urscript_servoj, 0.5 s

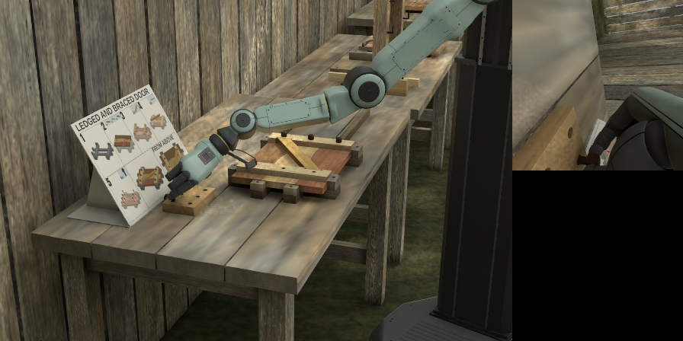R joints 43 42 39 36 -30 -102, 716 -529 52, 27 -67 -69, 94 35 3, 2, tips 19 41 148, 22 70 150, 8 52 85, -13 48 75. Torso joints 670. Base. Camera 2073 911 870, -71 -60 -36, -64 77 -1
servoj([0.7505, 0.7333, 0.6873, 0.6298, -0.5238, -1.7803])
rq_move(251)
set_thumb([0.019, 0.041, 0.148])
set_index([0.022, 0.070, 0.150])
set_middle([0.008, 0.052, 0.085])
set_ring([-0.013, 0.048, 0.075])
set_torso([0.670])
set_base([0.000, 0.000, 0.0000])

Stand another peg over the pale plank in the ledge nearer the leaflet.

servoj([0.7508, 0.7162, 0.7613, 0.5766, -0.5708, -1.7186])
rq_move(255)
set_thumb([0.023, 0.063, 0.140])
set_index([0.026, 0.047, 0.140])
set_middle([0.008, 0.052, 0.078])
set_ring([-0.013, 0.049, 0.070])
set_base([0.000, 0.000, 0.0002])
